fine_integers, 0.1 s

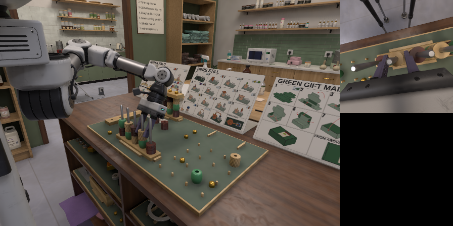R 517 -9 98, -50 0 -87, 0 100 0, 39. Base. Camera 137 -560 431, 64 68 -36, 73 -69 1
51665,-857,9806,55,-26185,24,3915,0,0,0

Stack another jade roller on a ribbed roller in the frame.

52445,-873,10507,53,-26186,25,3915,6,-6,0
